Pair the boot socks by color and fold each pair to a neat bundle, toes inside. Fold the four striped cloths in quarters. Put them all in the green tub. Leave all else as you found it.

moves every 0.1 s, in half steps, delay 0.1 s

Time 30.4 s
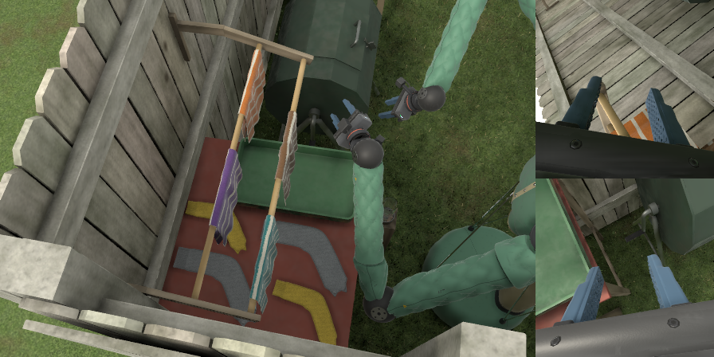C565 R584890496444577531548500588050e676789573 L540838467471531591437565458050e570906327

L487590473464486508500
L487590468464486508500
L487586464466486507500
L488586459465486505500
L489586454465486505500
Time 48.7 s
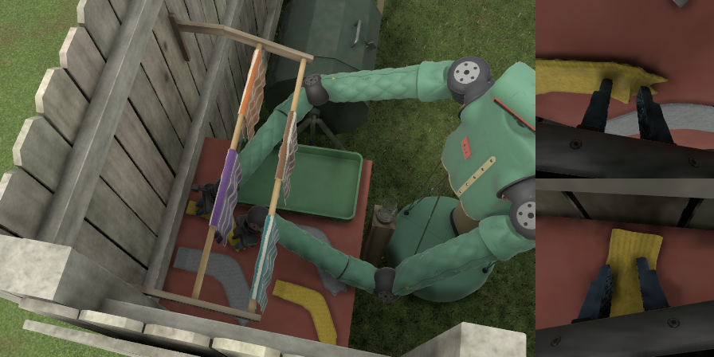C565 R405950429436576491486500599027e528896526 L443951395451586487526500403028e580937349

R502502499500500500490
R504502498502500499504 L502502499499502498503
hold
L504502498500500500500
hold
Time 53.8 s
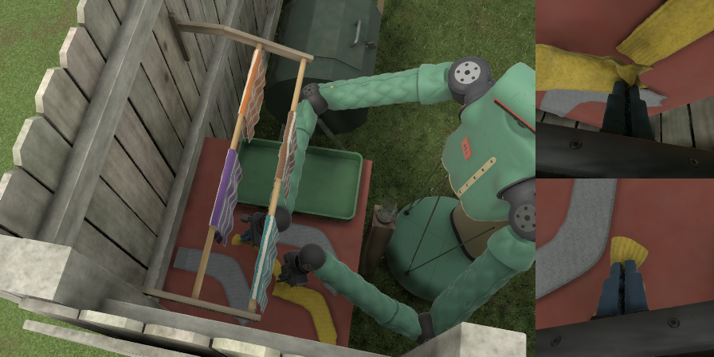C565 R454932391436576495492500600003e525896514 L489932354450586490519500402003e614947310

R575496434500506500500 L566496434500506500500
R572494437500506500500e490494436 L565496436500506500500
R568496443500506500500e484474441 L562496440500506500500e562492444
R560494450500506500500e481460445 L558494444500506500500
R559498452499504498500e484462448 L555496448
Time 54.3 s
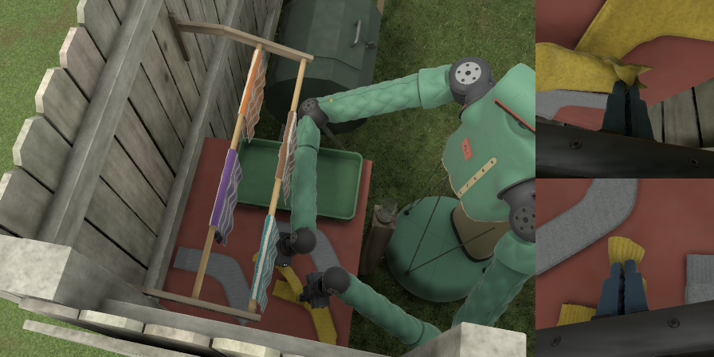C565 R473931374435576499499500600003e524896500 L506932337450586493514500401003e632947296

R555496457e485458450 L555496452499502498500
R552496460e488462450 L552496456
R548494462e493478452 L550496456
R548496462e499494452 L548496457
R545496463e498486453 L547496460500500500500
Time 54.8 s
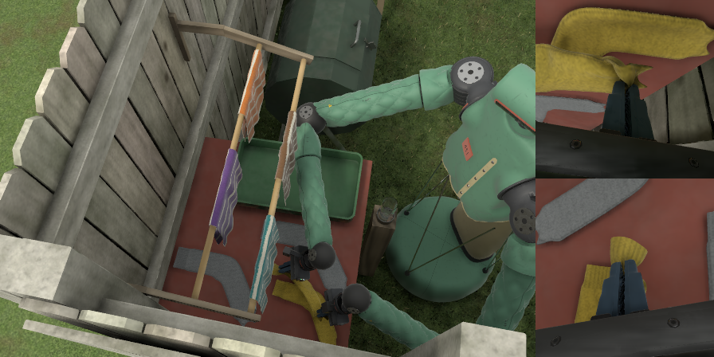C565 R488931362436577500500500600003e520886488 L520931324451587494512500401003e649944285

R544496466e495472452 L546494461
R538496473e497480461 L542496467
R524494484 L528496480
hold
hold
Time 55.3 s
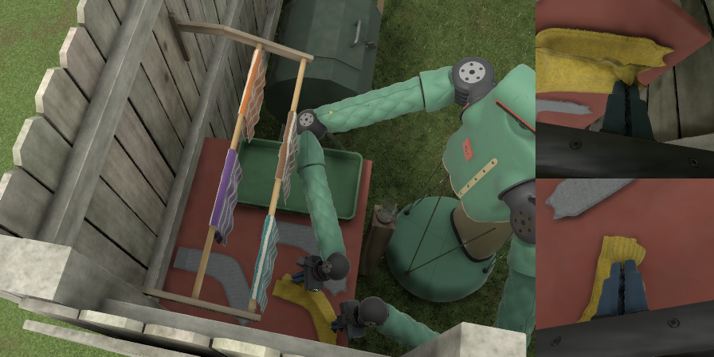C565 R497931354436576500500500600003e520881480 L530931315450587495512500401003e662941279

hold
hold
hold
R504496503
R503496505 L504496505
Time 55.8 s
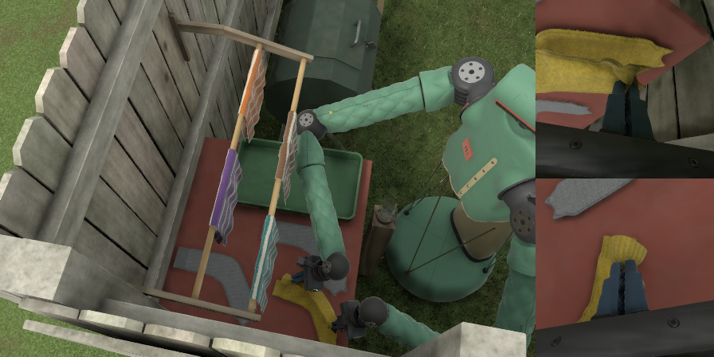C565 R497931354436577500500500600003e520881480 L530931314451587494512500401003e662941279

R503496505
hold
hold
hold
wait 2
R491512495 L490512502
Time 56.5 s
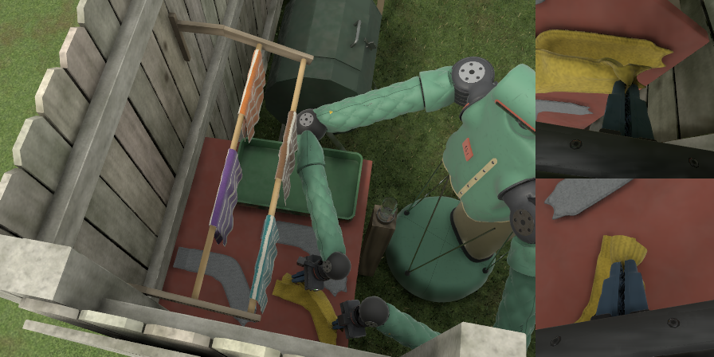C565 R497931355436577500500500600003e520881480 L531931315451587494512500401003e662941279

R481526487 L480526500
R476534482 L476534500
R479532483 L478530499
R485528487 L483528501
R488526493 L487526501
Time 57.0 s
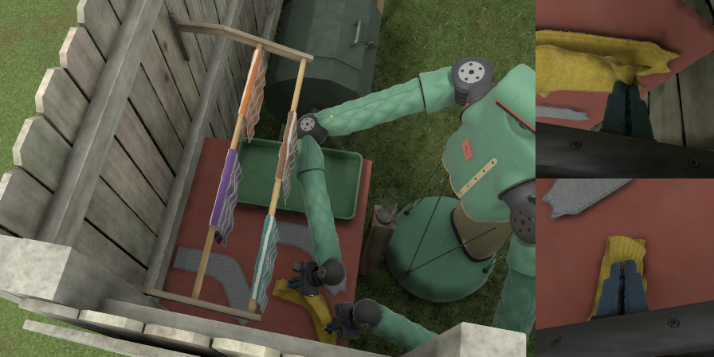C565 R493937351436577500500500600003e521884477 L526938314451587494512500401003e661943281

R493524494 L491526500
R494526496 L493524499
R496522495 L495522498
R496522497 L496522497
R497518499 L498518496
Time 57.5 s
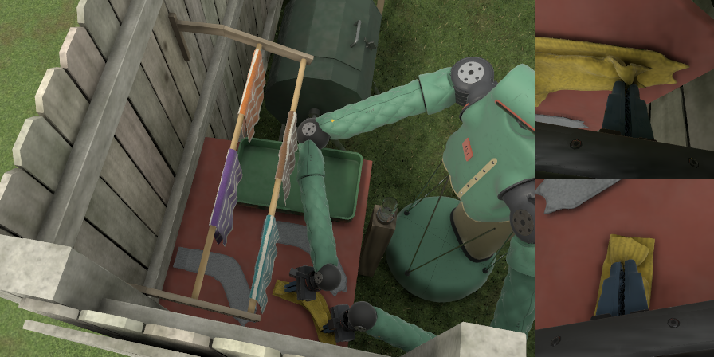C565 R490945349436577500500500600003e522887474 L523945314451587494512500401003e662945283

R500516500 L499516498
R501508502 L500508500
hold
hold
hold
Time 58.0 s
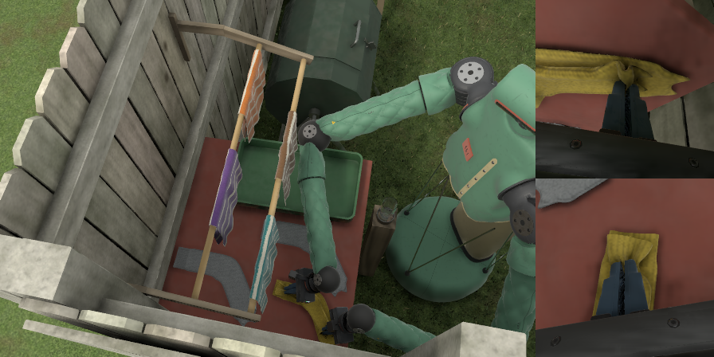C565 R490949348436577500500500600003e523889474 L522949313451587494512500401003e663946283

hold
hold
R501498502 L500496504
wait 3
R501500502 L501500502
R501504502500500500510 L501504502500500500510
R501504502500500500507 L502504499500500500507
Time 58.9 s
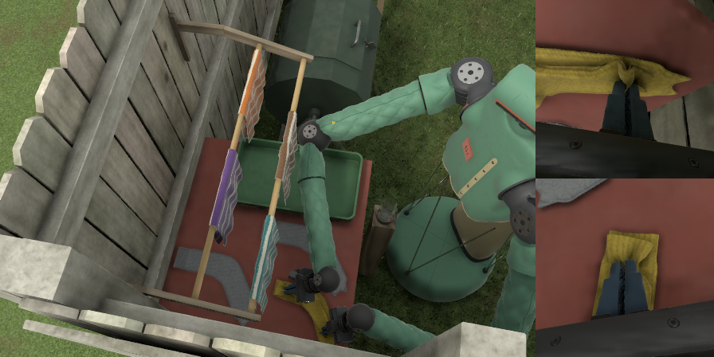C565 R490949348436577500500500600003e523889474 L522949313451587494512500401003e663946284

R502500504500500500516 L503498496500500500517
L503496492
R502498504500500500518 L503496488498500501519
R501498502 L502496486
R501498502500500500510 L503496488500500500510
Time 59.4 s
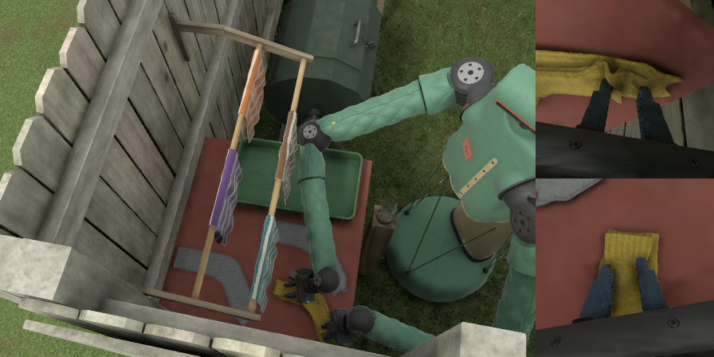C565 R490950348436577500500500600028e523890474 L523950311451587494512500401030e664945283

L503496492
L502496495
hold
R501498502500500500504
hold
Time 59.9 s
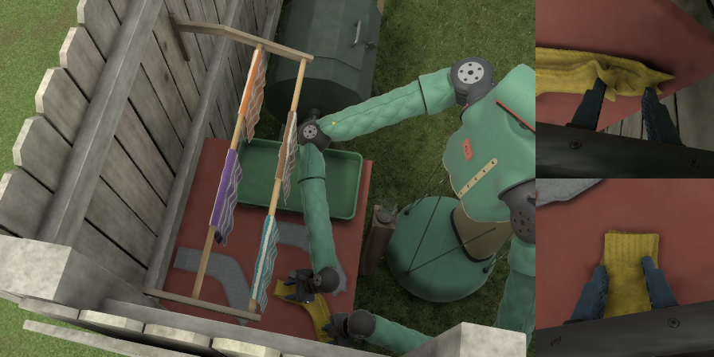C565 R490950348436577500500500600038e523890474 L523950308451587494512500401040e665945282

R501496502 L501496502500500500503
R501488502 L501488502
R501476502 L502474504
R502458504 L502458504
R504448503 L504450503
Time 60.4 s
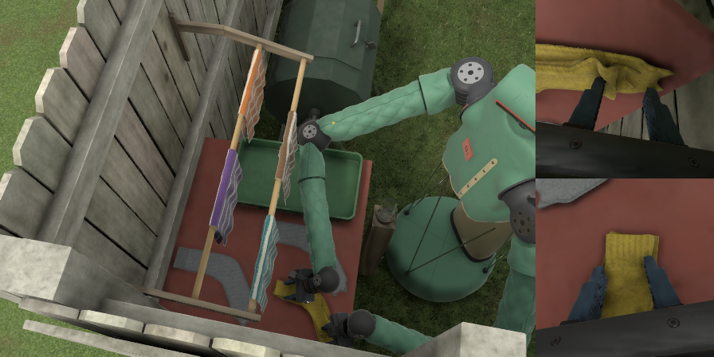C565 R489948348436577500500500600042e523889474 L523948308451587494512500401043e664944282

R503462501e496482491 L503464501
R503482501
hold
L501496502
L502496504500500500493
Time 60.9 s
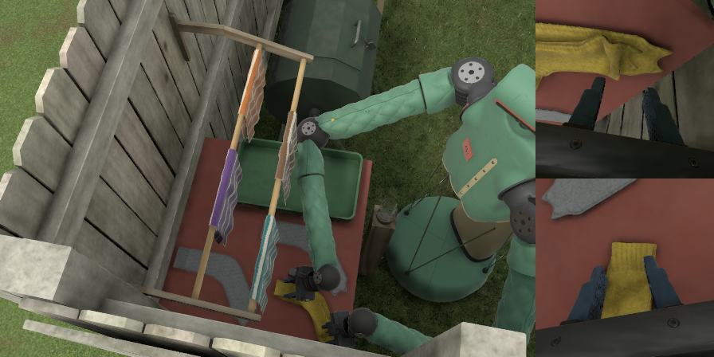C565 R490941348436577500500500600042e522885474 L523942308451587494512500401043e662942280

L501498513500496491500
L502504519502492481487
L500506524504490476500
L503508521503490474494
L505508515503492474500
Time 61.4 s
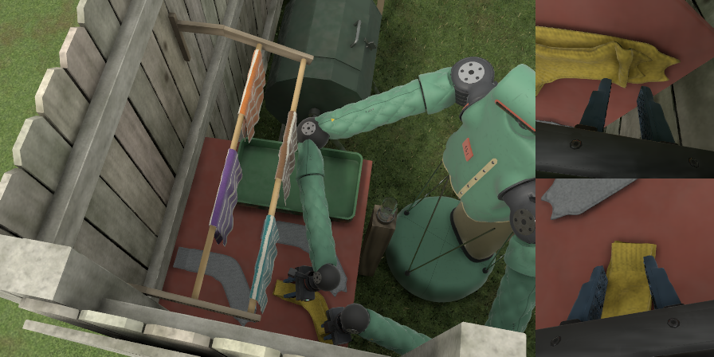C565 R490941348436577500500500600042e522885474 L523943312463593494517501402024e655943282

L505510511504492476500e454486502
L505510506503494483500e473478489
L504512503e491480485
L504514503e499492494
L503516501
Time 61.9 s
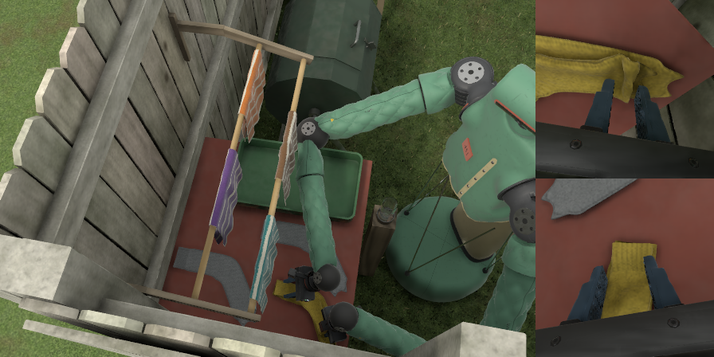C565 R490941348436577500500500600042e522885474 L523947313477597495522500402024e648939281

L501518502
L499520503
L501512502
hold
hold
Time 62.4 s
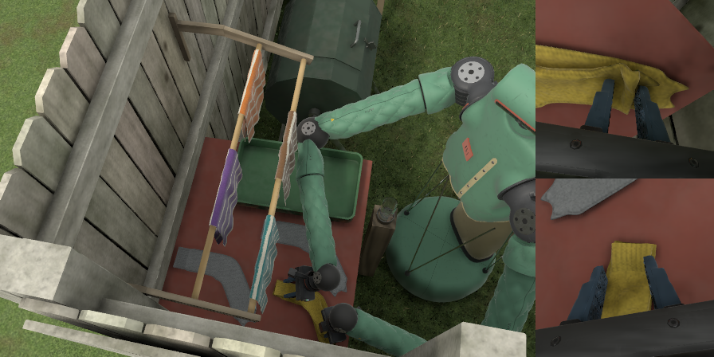C565 R490941348436577500500500600042e522885474 L523951313477597495522500402024e649940281

hold
L501500502
L501502502498500501506
L503502501
L504502498500500500513
L503502496
L502502495500500500507
L503500492
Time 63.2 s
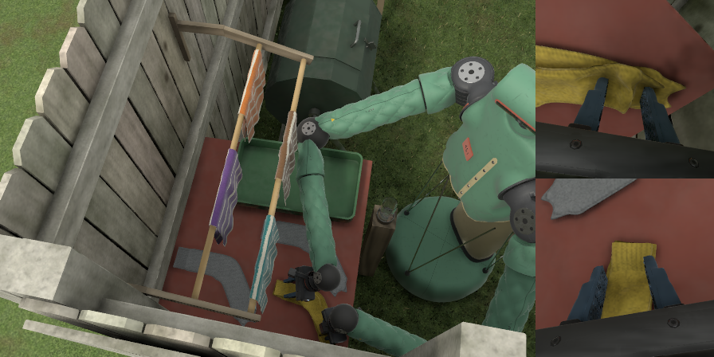C565 R490941348436577500500500600042e522885474 L523951313476597495522500402037e650940281

L504500489500500500507
L504502489
L505500491498500501506
L504500494
L504500494
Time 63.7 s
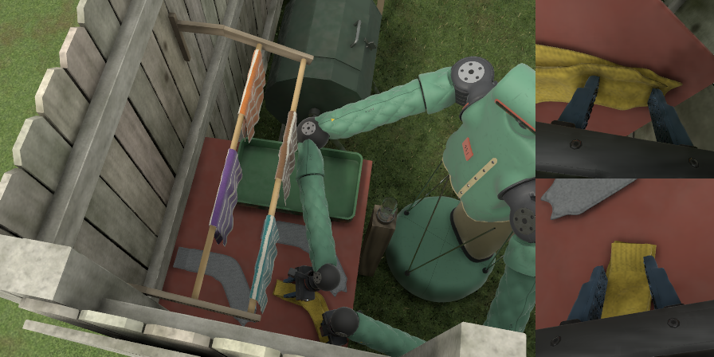C565 R490941349436577500500500600042e522885474 L524951311476597495522501402055e651939280

hold
hold
L503492496
L503480496
L502460495
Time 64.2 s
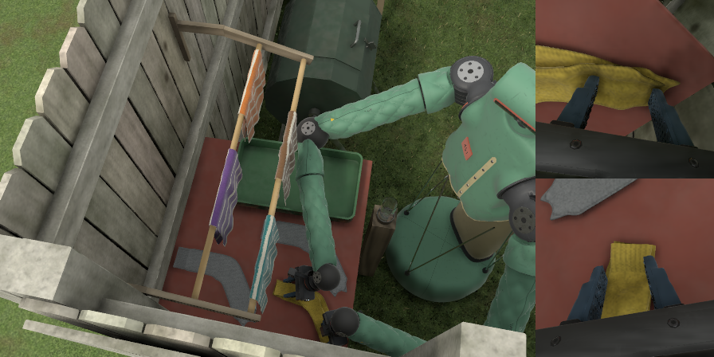C565 R490941349436577500500500600042e522885474 L524951311476597495522501402056e652939280

L499442494
L501500502500500500500
hold
hold
hold
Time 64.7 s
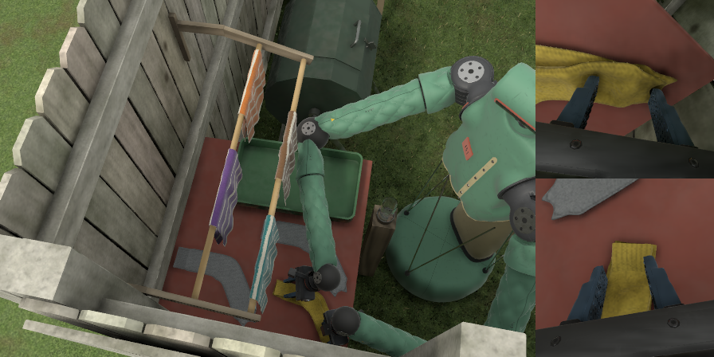C565 R490941348436577500500500600042e522885473 L525950311476597495522501402056e652939279

hold
hold
hold
hold
R483492515500500500503 L499480507
R463486529500502500500 L497462512498500501497
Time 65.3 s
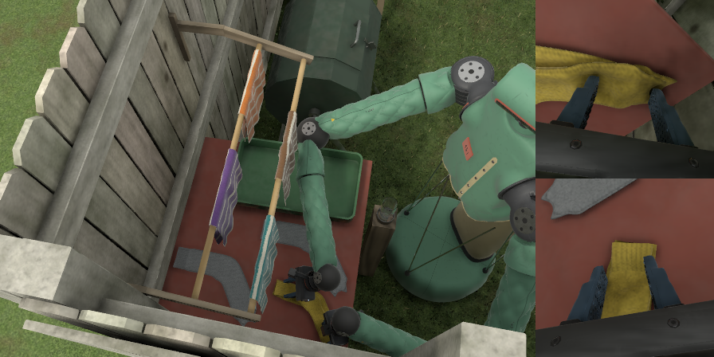C565 R490941348436577500500500600042e522885473 L525950311476597495522501402056e652939280

R449484537 L487454519498508505500
R502498504 L499498503500500500496
hold
R524500486 L504498503
hold
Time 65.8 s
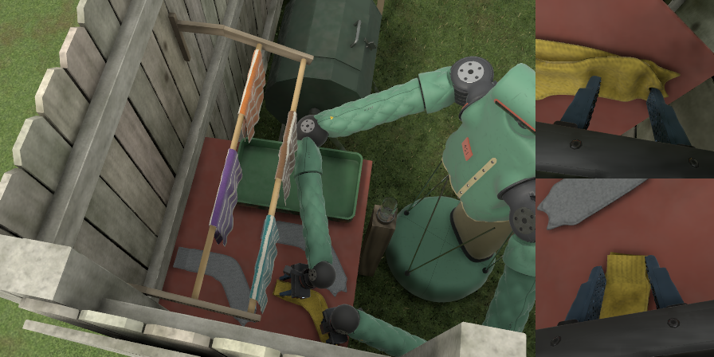C565 R486940351436577501501499600045e521884476 L524948312476597495521501402052e650939280

R503498501500498500503
hold
Le490518520
Le486538542
Le485550558
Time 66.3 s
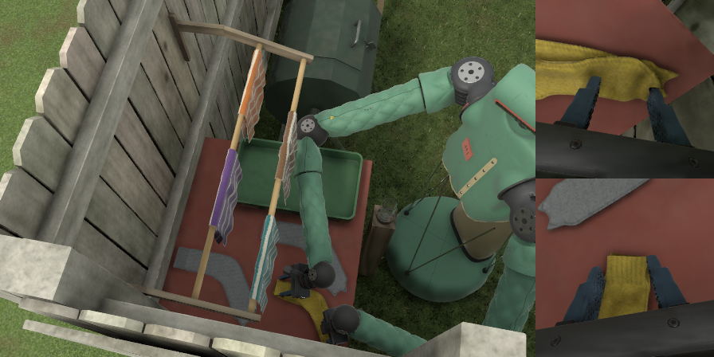C565 R486941351436577501500499600048e521884476 L524948312476597496522501402052e650940281

Le483552563
Le482548566
R502496504 Le482546566
Le481542567
Le479540567
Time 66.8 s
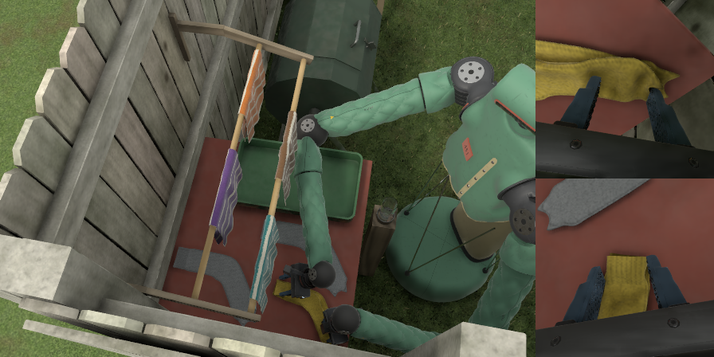C565 R486940351436577501500499600048e521884476 L524948312476597496521501402052e648953296

Le480534560
hold
hold
hold
hold
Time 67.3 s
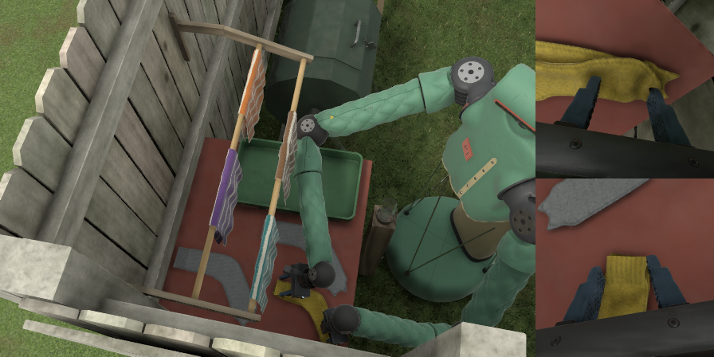C565 R486940351436577501500499600048e521884476 L524948312476597495522501402052e645959307

hold
Re510532493
R503496501e519556493
Re523568493
Re523564493
R502498504e521552492
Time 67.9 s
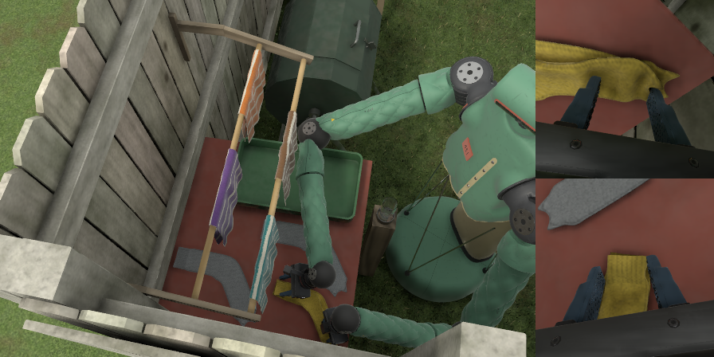C565 R486940351436577501500499600048e524892476 L524948312476597495522501402052e645959307

hold
hold
hold
hold
R483490515498502501500e490480502 L477484517498506510497e486484480
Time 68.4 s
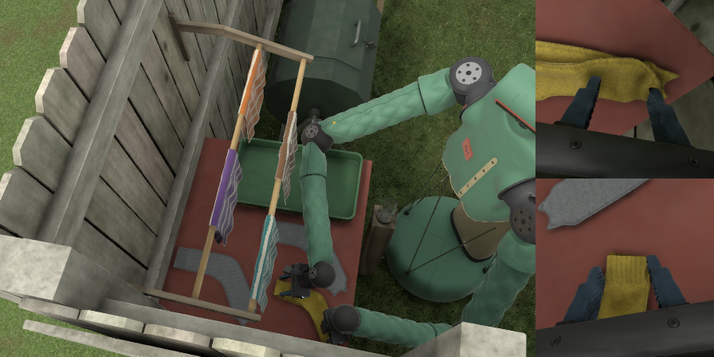C565 R486940351436577501500499600048e526899477 L524948312476597495522501402052e645959307

R464486528e482458513 L452470534496512520497e478478473
R449482537500504500500e483460519 L440464541497516526500e471482489
R449486537500504500500e491478513 L438468542497516526500
R447488534 L437474536497514526500
R446490532498504501500 L441480530496514524500
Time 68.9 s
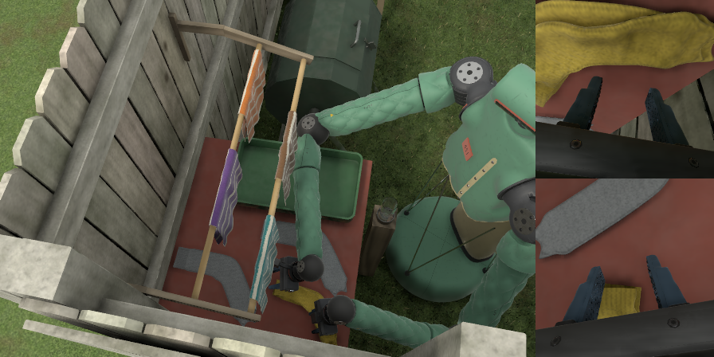C565 R475938357436576502503500600048e523891481 L511942320459591496511500401049e641956304

R466492521 L463488520497510517500
hold
L501496502
R503496501
R495498504 L497496504500502500500
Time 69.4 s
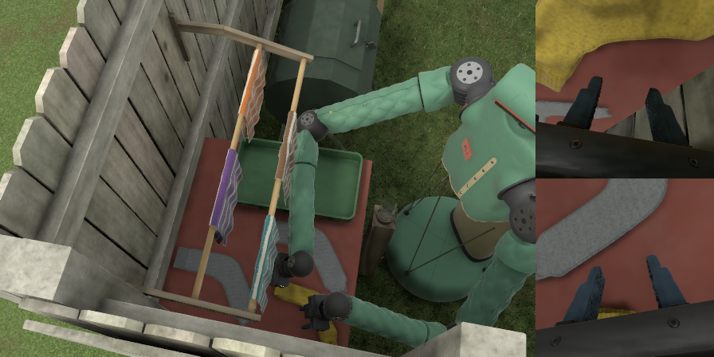C565 R469937360435576503504500600048e522890484 L504940322450587497505499400049e639956305

R470498516500502500500 L475498512499516498500
R440498528 L450498521498530496500
R418500536500504500500 L435496526499536494500
R408502539500506500500 L433496527499538494500
R407500537 L435496526497540495500
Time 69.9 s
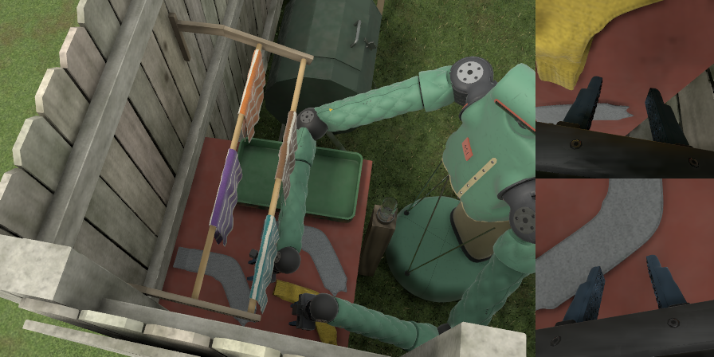C565 R456938365436576504507500600048e521889486 L493940326453588506485499401049e630952304

R407498537498504501500 L436494524497540495500
R411500535498504501500 L438494523498538496500
R412502535500506500500 L439494524498538496500
R420502531500506500500 L442496523497538495500
R427502528500504500497 L446494521497538495500
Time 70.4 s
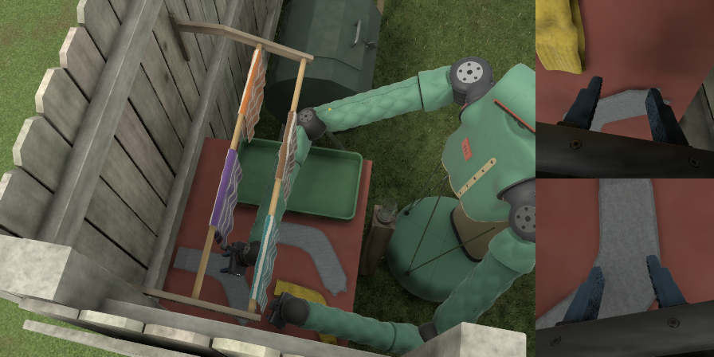C565 R431939373436577507511500599048e521886485 L476940331463591520451499413049e614942304

R436502524499502503497 L451496519498536496500
R444500517499500503497 L455498517498532496497
R449502518 L457500516496530497500
R450502517500500500500 L457502516497528499500
R455506517 L461504516497528499500
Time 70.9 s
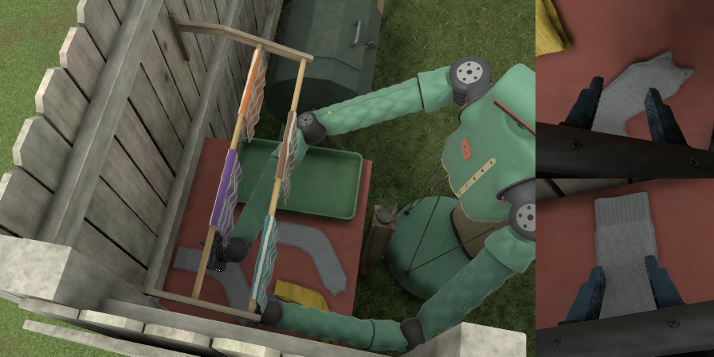C565 R415941378436577508513500599045e521885480 L463941335474592528427500431046e598932307

R458504513 L463506515497530499500
R460508514 L465506514495530498500
R465506514 L467510514495530498500
R470508512 L470510512497528499497
R477508508 L474510510497526499500
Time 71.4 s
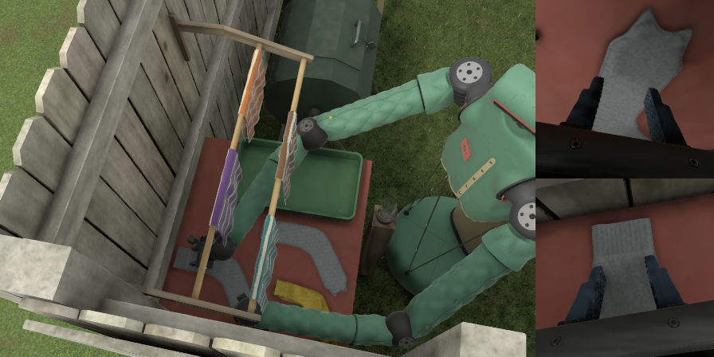C565 R403944381436577508513500599045e521884473 L453944338483594531412500453046e587923311

R487510506 L483512506497518499497
R497512504 L495514504
R504514503 L502514504
R505514502 L503512501
R504514503 L503514501
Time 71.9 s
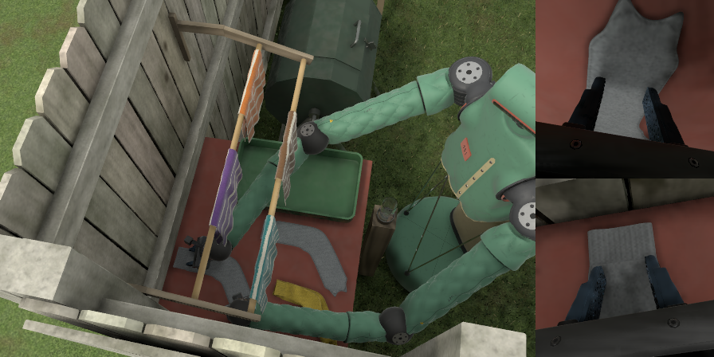C565 R401948382436577508513500599045e522885470 L450949339487594532407500463043e582919314

R503512501 L502516504
R503506501 L502510504
hold
hold
hold
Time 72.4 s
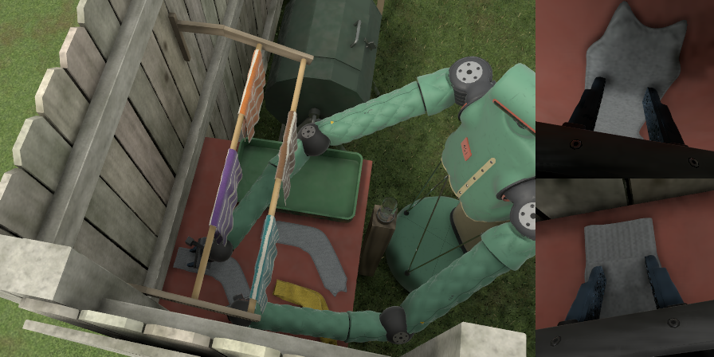C565 R401950381436576508513500599045e523886469 L450951339487594531407500463043e583920314

R502500504500500500490 L501498502500500500490
R502500504500500500490 L501498502500500500490
R502500504500500500490 L501498502500500500490
L502498504500500500504
R503500505
hold
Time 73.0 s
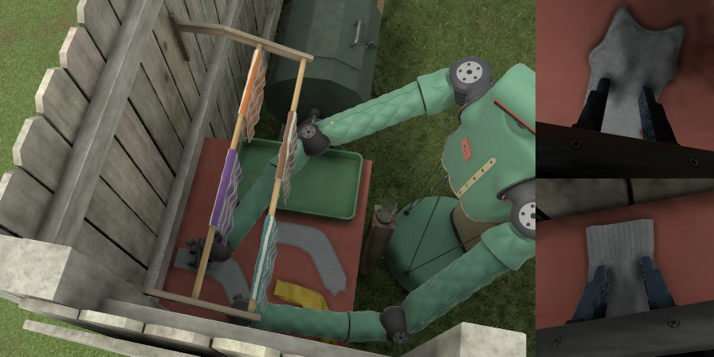C565 R401950381436576508513500599035e523886469 L450951339487594532407500463033e582920314

R503500505499500498491 L503498501500500500490
L503498501500500500490
R503500505500500500503 L503498501498500501490
L502498504498500501490
hold
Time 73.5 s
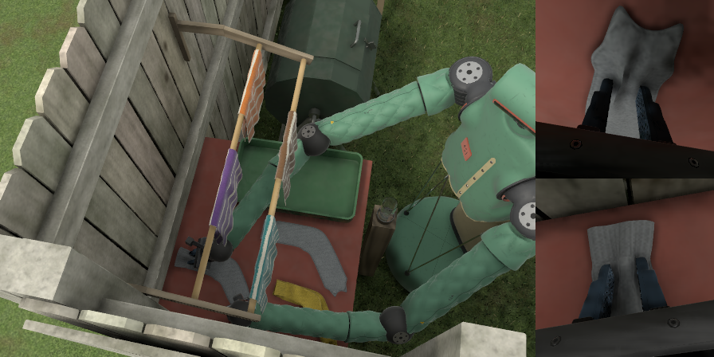C565 R401950381436576508513501599026e523886469 L450951339487594532407500463027e583920314

hold
R502500504499500498490
R502500504499500498490
R502500504500500500490
R502500504500500500503
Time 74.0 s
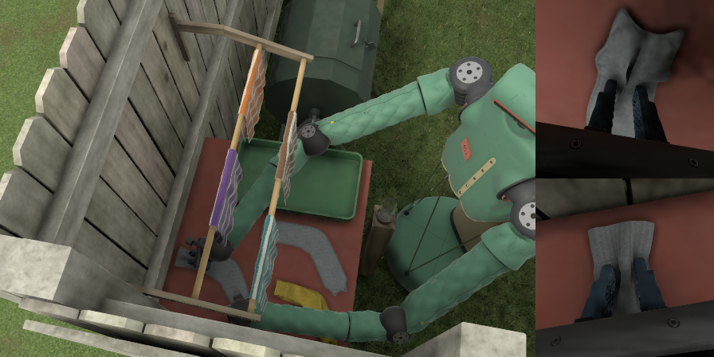C565 R401950381436576508513501599024e523886469 L450951339487594531407500463020e583920314

R502500504500500500493 L503498501500500500492
hold
hold
L502498504500500500503
R503500505500500500495 L502498504500500500495
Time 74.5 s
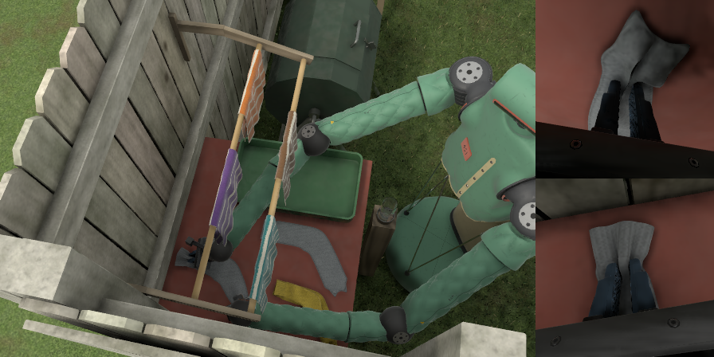C565 R401950381436576508512501599013e523886469 L450951339487594531407500463012e583920314

hold
hold
L501498502500500500503
R502500504501500497495 L501498502500500500495
hold
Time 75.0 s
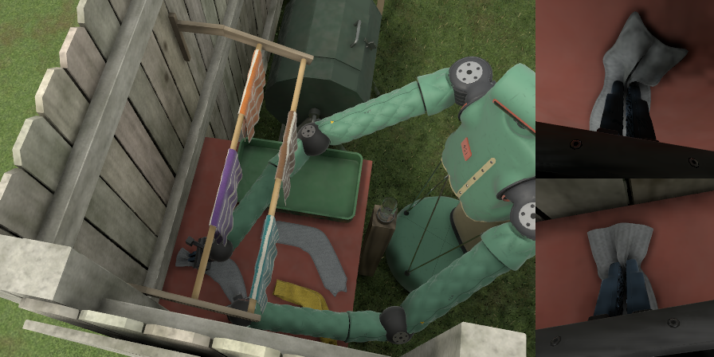C565 R401950381436576508512501599006e523886469 L450951339487594531407500463005e583920314

hold
hold
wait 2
R504480505 L504478503
R505458506 L506456504
R509444509 L510442506
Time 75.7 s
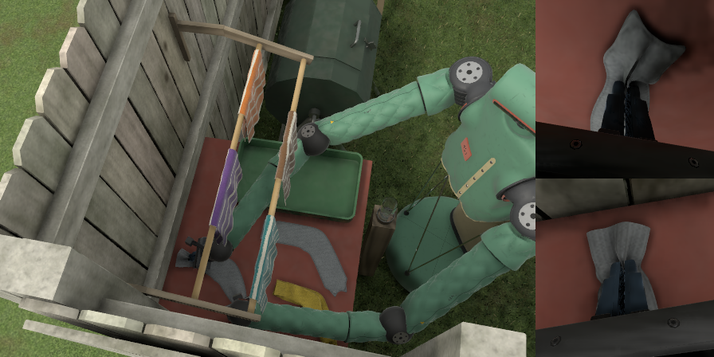C565 R401950381436577508512500599003e523886469 L450951339487594531407500463004e582920314

R513448509 L513446509
R517460512 L514456511
R519466511 L517466512
R526478512 L525478515
R533484518 L534484517503500501500
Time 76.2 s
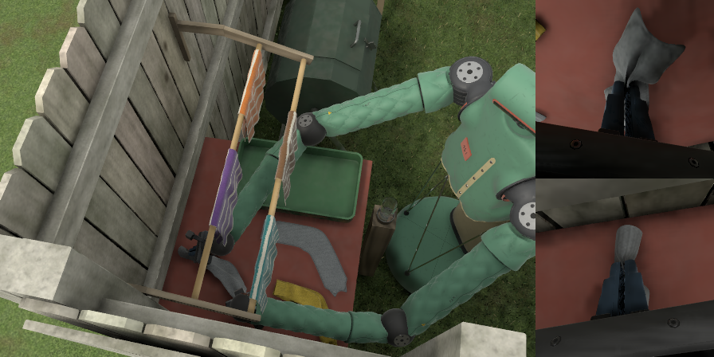C565 R404938384436577508512500599003e520882477 L453939341487594531407500463004e583919312

R549488524 L549488524505500502500
R563488530 L563488530
R576490535 L576488535504500500500
R581490537 L582490534504500500500
R590494535 L590494535504500500500
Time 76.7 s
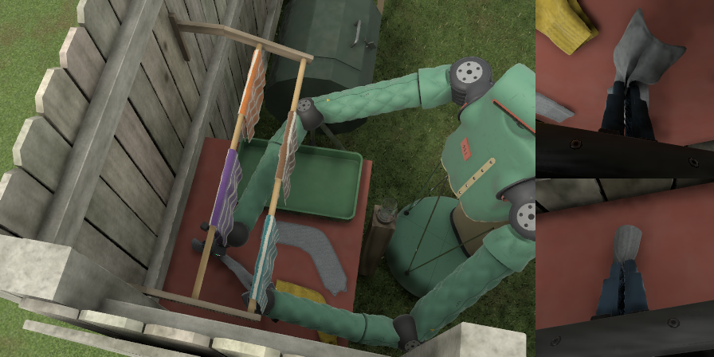C565 R417936389436577508512500599003e519883493 L466936347486593534407499462004e592927308

R590496533500500500500e509514556 L590494535
R590498531e508510549 L587496530504500500500
R584498529 L583496527504502500500e547524478
R579500522500502496500 L579498522504502500500e548510462
R577500519498502492500 L577496519505500502500e548510466
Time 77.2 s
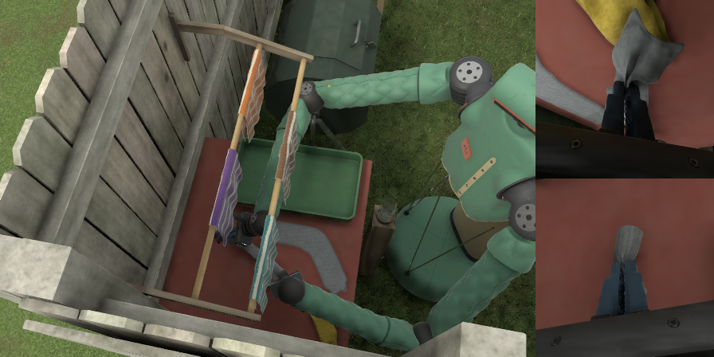C565 R441935399436576508512500599003e521885512 L490935356485592537407499463004e607937303

R580500515499500489500 L578498516505500502500
R581500517499500489500 L581498517504500500500
R580500515499500489500 L580498515504500500500
R579502514498500490500 L580500515504502500500
R581502513498500490500 L581502513505502502500
